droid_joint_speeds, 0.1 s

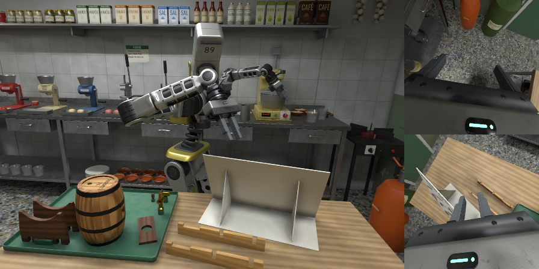R joints 82 100 -54 123 -103 89 49, 373 -474 1167, 55 -29 -78, -47 -88 0, 28. L joints 46 111 -27 123 -96 74 52, 375 473 1167, 55 29 -78, 46 -89 0, 110. Torso joints 443. Base. Camera 616 -1198 1403, -42 86 -29, 90 44 2

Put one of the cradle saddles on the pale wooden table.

[0.00, 0.01, -0.01, 0.00, 0.00, -0.01, -0.01, 0.75, -0.01, -0.01, 0.04, 0.03, 0.00, 0.03, 0.04, 0.00, 0.000, 0.050, -0.003, -0.56]
